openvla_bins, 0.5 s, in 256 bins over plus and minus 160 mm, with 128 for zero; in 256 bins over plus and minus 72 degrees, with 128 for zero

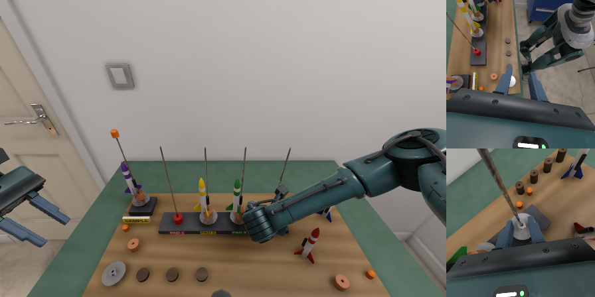R 151 209 577, 35 23 91, 87 28 -41, 31. L -325 153 340, 68 68 26, -25 56 -79, 34. Base. Head 0 35. Camera 578, 0 -82 -57

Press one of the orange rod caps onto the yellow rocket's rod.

124 119 88 119 114 124 71 128 128 128 128 128 128 80 128 128 128 128 128
